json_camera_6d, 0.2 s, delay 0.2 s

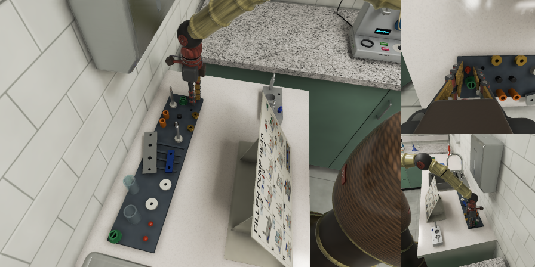R -27 -138 1022, 1 60 80, -21 78 -59, 26. Base. Camera 779, -1 -59 -81
{"arm": {"position": [-0.027, -0.138, 1.022], "rotation": [0.978, 0.159, -0.136, -0.209, 0.783, -0.585], "gripper": 0.026}, "base": [0.000, 0.000, 0.000]}

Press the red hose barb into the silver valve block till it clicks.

{"arm": {"position": [-0.027, -0.138, 1.023], "rotation": [0.978, 0.162, -0.132, -0.209, 0.787, -0.580], "gripper": 0.000}, "base": [0.000, 0.000, 0.000]}
